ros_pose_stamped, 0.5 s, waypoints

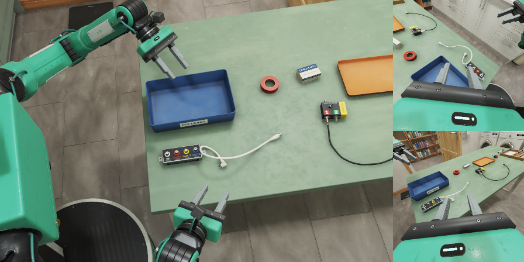R 538 -163 218, 62 69 -37, 76 -65 7, 44. L 558 231 224, 39 -73 -56, -88 -47 0, 44. Camera 442 -522 1173, 10 49 -87, 95 -30 -6
right_pose: {position: {x: 0.5385, y: -0.1631, z: 0.2179}, orientation: {x: -0.745, y: -0.364, z: -0.519, w: 0.208}}
right_gripper: {position: 0.0444}
left_pose: {position: {x: 0.5579, y: 0.2314, z: 0.2240}, orientation: {x: 0.756, y: -0.455, z: 0.403, w: 0.243}}
left_gripper: {position: 0.0440}

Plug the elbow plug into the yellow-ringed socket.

right_pose: {position: {x: 0.5386, y: -0.0791, z: 0.1254}, orientation: {x: -0.802, y: -0.393, z: -0.405, w: 0.195}}
left_pose: {position: {x: 0.5971, y: 0.1005, z: 0.1117}, orientation: {x: 0.748, y: -0.595, z: 0.219, w: 0.194}}
